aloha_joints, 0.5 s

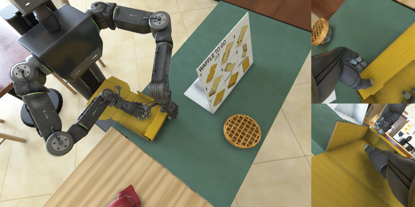R joints 69 30 -112 127 2 -78 106, 405 3 -28, 21 18 -96, 94 23 25, 26, tips 46 87 63, 22 121 81, 4 129 84, -15 122 81, -33 102 74. L joints 92 22 -103 84 75 -71 69, 567 52 56, -31 -2 -95, -95 -4 31, 33, tips 13 -17 105, 17 -62 105, 3 -62 105, -11 -63 102, -23 -64 92. Torso joints 648. Base. Camera 751 -170 826, -31 28 -91, 79 60 -8
[1.607, 0.391, -1.792, 1.473, 1.311, -1.233, 1.205, 0.41, 0.013, -0.017, 0.105, 0.017, -0.062, 0.105, 0.003, -0.062, 0.105, -0.011, -0.063, 0.102, -0.023, -0.064, 0.092, 1.213, 0.518, -1.960, 2.219, 0.034, -1.354, 1.850, 0.32, 0.046, 0.087, 0.063, 0.022, 0.121, 0.081, 0.004, 0.129, 0.084, -0.015, 0.122, 0.081, -0.033, 0.102, 0.074, 0.648, 0.000, 0.000, 0.000]

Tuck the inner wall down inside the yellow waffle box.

[1.613, 0.413, -1.799, 1.546, 1.276, -1.240, 1.262, 0.37, 0.012, -0.020, 0.104, 0.018, -0.063, 0.105, 0.003, -0.062, 0.105, -0.011, -0.063, 0.102, -0.023, -0.065, 0.092, 1.217, 0.520, -1.957, 2.216, 0.050, -1.347, 1.846, 0.31, 0.046, 0.087, 0.063, 0.022, 0.120, 0.082, 0.004, 0.128, 0.086, -0.015, 0.120, 0.084, -0.034, 0.104, 0.070, 0.648, 0.000, 0.000, 0.000]
